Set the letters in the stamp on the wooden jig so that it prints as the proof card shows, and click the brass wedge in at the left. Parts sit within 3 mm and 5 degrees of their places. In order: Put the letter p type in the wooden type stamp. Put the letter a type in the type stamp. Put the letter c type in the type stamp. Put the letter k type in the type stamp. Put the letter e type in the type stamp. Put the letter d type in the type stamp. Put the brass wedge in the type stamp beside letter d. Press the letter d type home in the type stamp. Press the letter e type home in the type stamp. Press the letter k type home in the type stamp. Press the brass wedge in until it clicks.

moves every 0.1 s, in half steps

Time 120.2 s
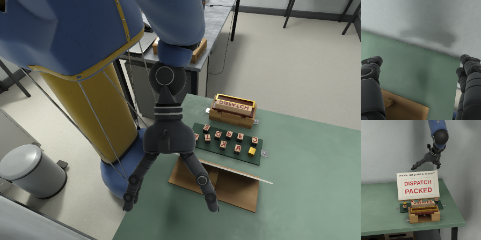C550 R485606284498571430400505508152t500408677i515590678m485590678e481458282

R499498503
hold
hold
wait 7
B496500499
B487500498
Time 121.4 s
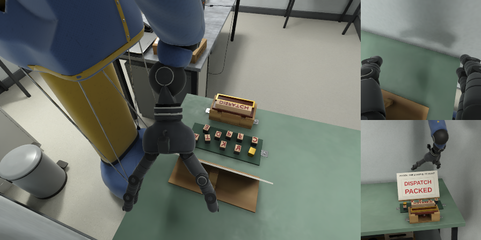C550 R485606284498571430400505508152t500408677i515590678m485590678e480458282

B475501497
B463502495
B453502493
B444502491
B438502490
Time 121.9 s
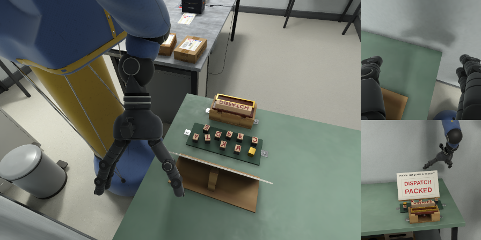C550 R464606294496571430401505511152t500408677i515590678m485590678e460458293

B435502490
B435502490
B438502490
B443502491
B452502493
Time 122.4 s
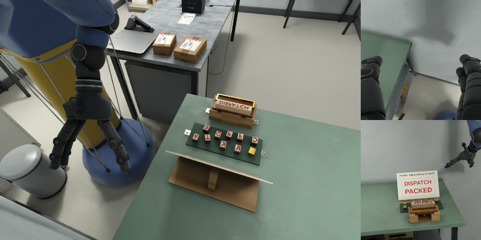C550 R431606310494571430401505514152t500408677i515590678m485590678e427458308

B461502494
B473501496
B487500498
hold
hold
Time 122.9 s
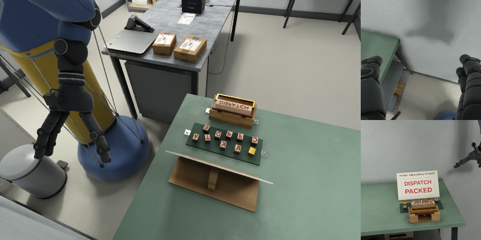C550 R420606316493571430401505515152t500408677i515590678m485590678e415459314

R499496504
hold
hold
hold
hold
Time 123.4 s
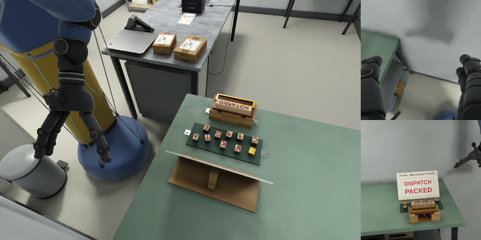C550 R420606317493571430401505515152t500408677i515590678m485590678e416458315

R501496502t500501500i500499500m500499500e499494504
Rt500510500i500490500m500490500e504486511
Rt500512500i500488500m500488500
Rt500511499i500489499m500489499
Rt500508499i500490499m500490499
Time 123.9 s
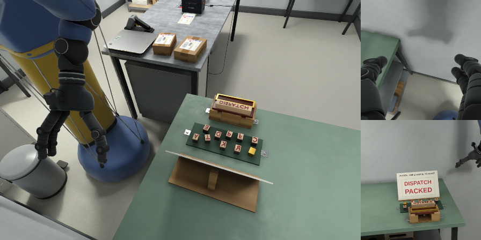C550 R420605316493571430401505515135t500420677i515578678m485578678e417456317

Rt500507500i500489500m500489500
Rt500506500i500488500m500488500
Rt500506500i500488500m500488500
R500496506t500507500i500488500m500488500
R498494507t500508500i500488500m500488500
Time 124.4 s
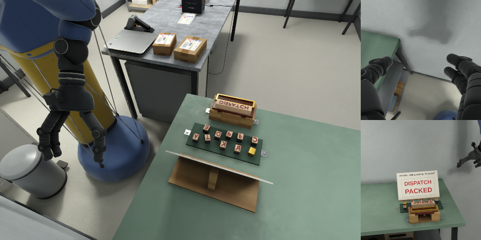C550 R420605316493571430401505515110t500429677i515562678m485562678e417456317

Rt500508500i500488500m500488500
Rt500509500i500488498m500488498
Rt500509500i500488492m500488492
Rt500510500i500488487m500488487
Rt500510500i500488485m500488485
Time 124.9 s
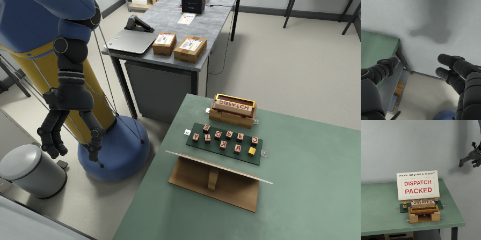C550 R420605317493571430401505515074t500444677i515540671m485540671e417456317

Rt500510497i500489490m500489490
Rt500512490i500490495m500490495
Rt500512485i500491498m500491498
Rt500512485
R506500506t500510491i500494500m500494500
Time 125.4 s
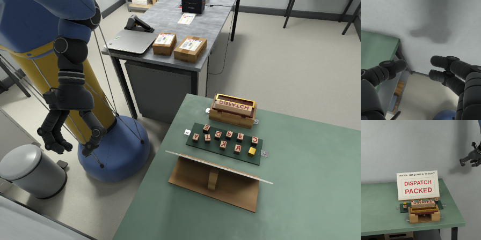C550 R420605317493571430401505515040t500463662i515526660m485526660e417456317

R528506515505502494500t500508496i500495500m500495500e500502500
R560516525509504489500t500506499e503502501
R598526539514506483500t500505500e508506504
R631530552520506477500t500507500e504510501
R660526564525506471500t500504499i500498499m500498499e504508501
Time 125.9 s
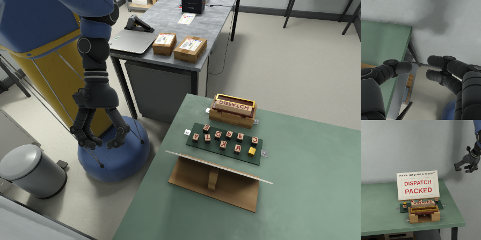C550 R440611325499578438403515520025t500474658i515521660m485521660e420457320

R684518573527504466500t500501500i500499500m500499500e507510502
R701504582531504463500t500501499i500498499m500498499e509512503
R706488585531504463500t500506498i500495498m500495498e506510500
R704474584531502463500t500501500i500501500m500501500e506510498
R684464575529498466500t500501501i500502501m500502501e503512497
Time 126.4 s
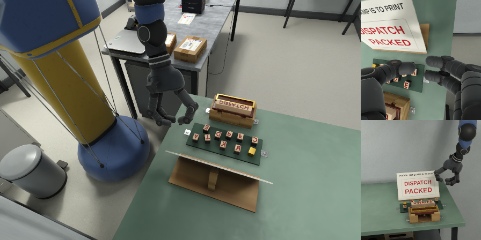C550 R492612346520589458412535532016t500479657i515517659m485517659e425459324

R656456563524498470500t500499502e500510494
R620458549520498475500e498510492
R582468533515498481500e497510490
R541480517507498487500
R513490507
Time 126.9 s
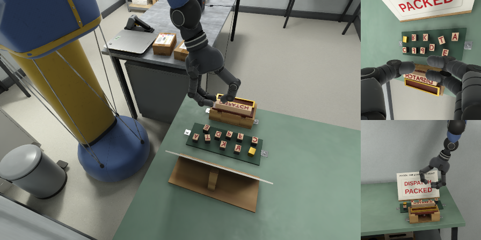C550 R521604357536589471419545537020t500478659i515520660m485520660e427459325

hold
hold
hold
R501498504500508500500
R503496503501516502500
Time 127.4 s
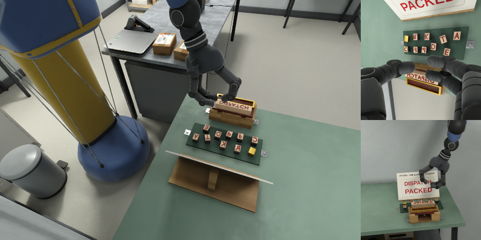C550 R521604357537588472420546538020t500478659i515520660m485520660e427460325

R505496503501530502500e522540504
R506498500503544501500e531554507
R508502498506562494500
R512498498509574487500
R510498499512580477500e527528519
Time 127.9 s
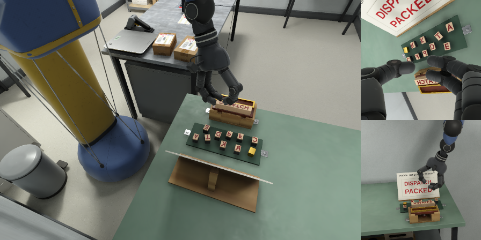C550 R523604356525589463447545572020t500478659i515520660m485520660e433469328

R510496497516582470500e516520510
R509496495518582465500e504526492
R509498495518582465500e502536485
R509498495518582463500e501540483
R509500495520582462500e501540483
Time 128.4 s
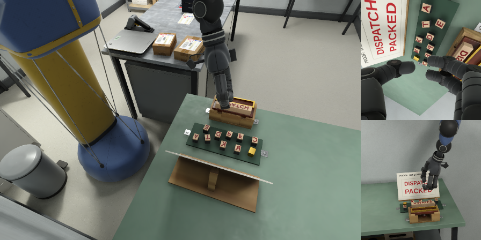C550 R526604354522589461526533591020t500478659i515520660m485520660e435475327

R511498495520580462500e500534485
R511498495520582462500e502524493
R510508497518582465500e505528496
R510518497520582464500e508514504
R509536495525582467500e505528496
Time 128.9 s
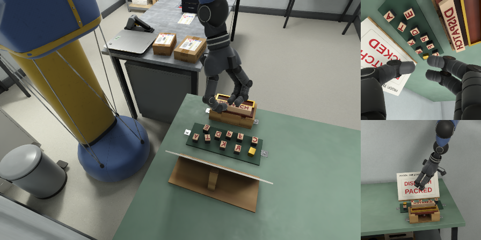C550 R529606352522589461588500548020t500478659i515520660m485520660e435481325

R510548493530582474500e500560481
R510564491540582486500e494592466
R512568490549578495500e486596460
R510564491550566506500e489590470
R506552494545552511500e499558490
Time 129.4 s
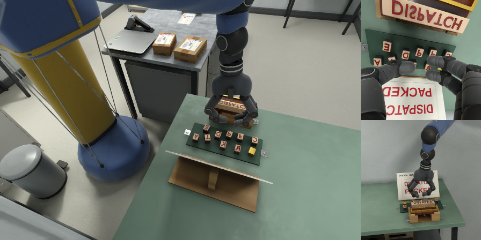C550 R531621350510597480597486480020t500478659i515520660m485520660e434500318

R506534498533536511500e505532503
R504518501519522507500e505530503
R501506504509510503500e502526499
hold
hold
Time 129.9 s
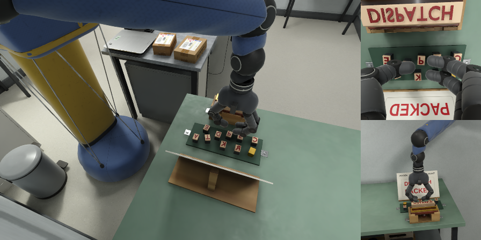C550 R532628350500600500589500455020t500478659i515520660m485520660e434506318

hold
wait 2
R499500503
R501504502
R500510500
R500514500
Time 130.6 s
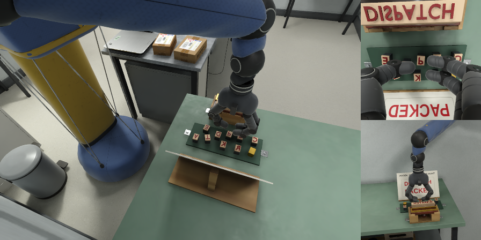C550 R532629349500600500590500456020t500478659i515520660m485520660e434507318

R501516502
R501516502
R499514503
R499514504
R499510504
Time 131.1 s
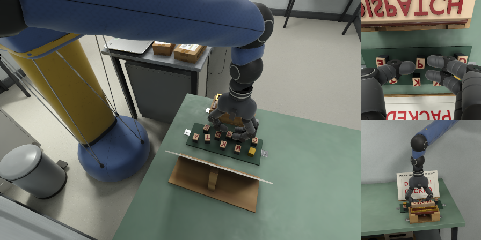C550 R532634349500600500590500456020t500478659i515520660m485520660e435510319

R501506502
hold
hold
hold
Ri500501501
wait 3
Rt500505500i500497501m500496500
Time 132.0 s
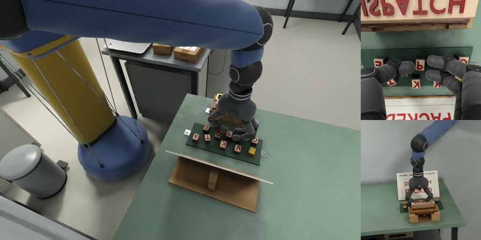C550 R532635349500600500590500456019t500478659i515520660m485520660e435511319

Ri500496500m500495500
R499500503t500505500i500495500m500495500
Rt500504500i500495500m500495500
Rt500499500i500501501m500495500
Rt500501498i500499500m500499499
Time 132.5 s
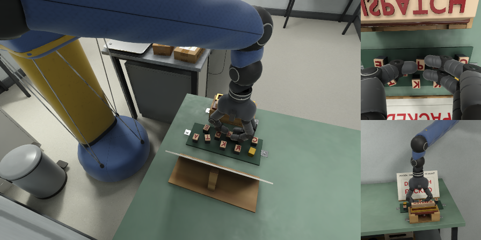C550 R532635349500600500590500456011t500482660i515515660m485515661e435511319

Rt500504496i500498498m500497497
Rt500507496i500496498m500496497
R499496504
R499486504m500495498
R499472504497500499500i500495498e499480498
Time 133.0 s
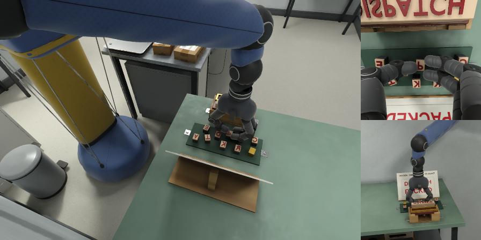C550 R532634349500600500590500456011t500482659i515515660m485515660e435510318

R497448511490500488500e485462484
R494426523483498478500e473446475
R490414536475496466500
R490414549469496459500
R492424561470496463500
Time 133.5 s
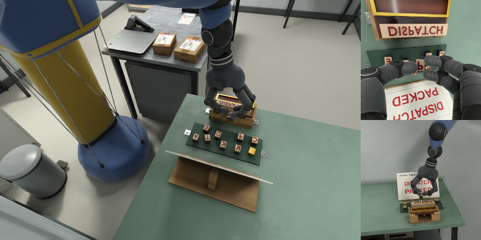C550 R531614357527594480586467461011t500482659i515515660m485515660e428495313

R493446573477496474500e519462528
R495470579487496491500e534472544
R498486574499496509500
R498504570508496527500
R499514565514498540500
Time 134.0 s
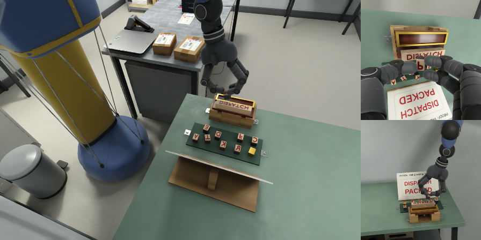C550 R530610375524594478589469466011t500482659i515515660m485515660e436489323

R501524556515500543500e555518571
R501530544515500541500e553502578
R501524531512500532500e545496570
R502512520508500520500e530498549
R499504511505500509500e513500523
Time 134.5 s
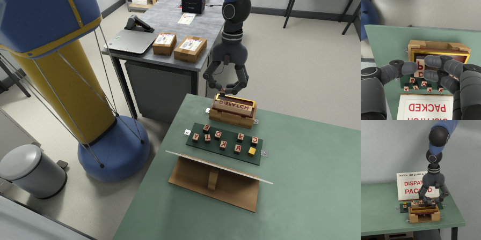C550 R530616384496599488593499464011t500482659i515515660m485515660e448490340

R499500503503500503500e507508508
R498498501
hold
hold
hold
R499500504496500499500
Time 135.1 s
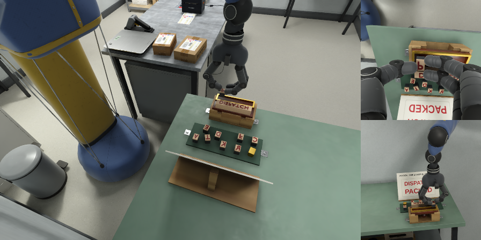C550 R530617384496599489593500464011t500482659i515515660m485515660e448490340

R497504505493500498500
R496508508491500497500
R495508506491498499500
R497506505492498500500e515496529
R499504504492500500500e517490535
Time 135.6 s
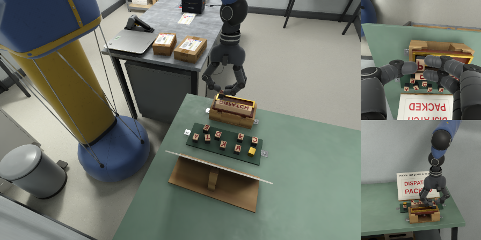C550 R529619385497598482594497465011t500482659i515515660m485515660e450489344

R500502508e512496524
R500500506e505504509
R499498503508500498500e493506483
R498500501515500495500e481512460
R495504497519500492500
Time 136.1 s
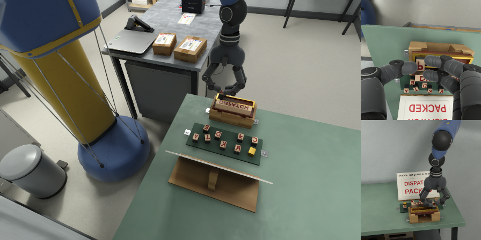C550 R529619385498599485593496465011t500482659i515515660m485515660e449488343

R492506496520500492500
R492506496519500492500
R495504497515500495500
R496500501510500497500
hold
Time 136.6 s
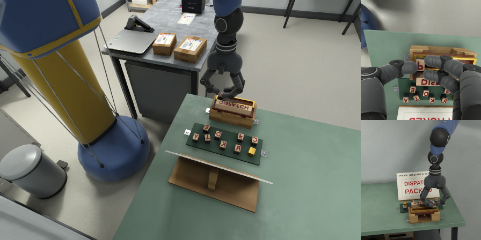C550 R528621385504600499593496464011t500482659i515515660m485515660e442492330

hold
hold
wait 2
R498498501
hold
hold
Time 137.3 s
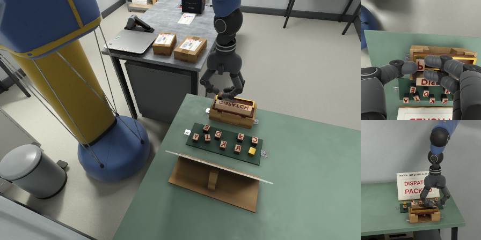C550 R528621385504600500593496464011t500482659i515515660m485515660e441492329

hold
Rt500503499i500497499m500497499
Rt500501500i500499500m500499500
Rt500498500i500502500m500502500
Rt500497500i500503500m500503500
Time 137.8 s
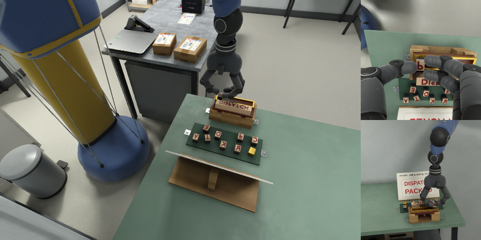C550 R528621385504600500593496464011t500482659i515515660m485515660e441492329

Rt500495500i500505500m500505500
Rt500497500
Rm500503500
hold
hold
R501494502
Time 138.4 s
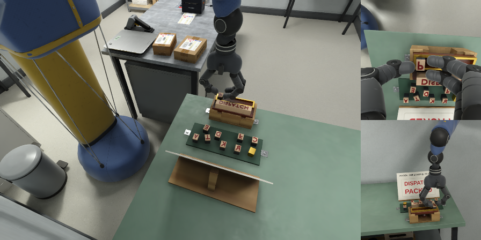C550 R528621384504600500593496464020t500478659i515520660m485521660e441492329

R498492501494494495500
R493488498486484488500
R486490494475470479500
R480492489464458471500e494452506
R476496482458442473500e495448512
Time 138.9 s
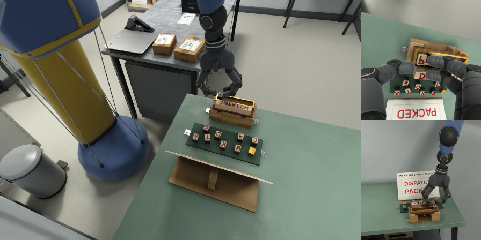C550 R527620383516598488596482481020t500478659i515520660m485521660e440485329

R474498477456430486500e500450519
R472500471458422500500e496454514
R473498467464420513500e492458509
R472498465469422520500e485460500
R473496467470422524500e485462500
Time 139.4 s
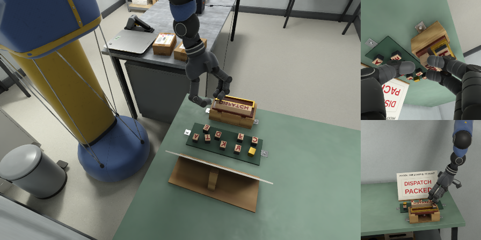C550 R520619373535590473580486558020t500478659i515520660m485521660e438471332

R473496467468420527500e486462502
R473496468468418527500e487462504
R473498468470420524500e487462504
R473498467470420524500e487462506
R473496467470420526500e488464508
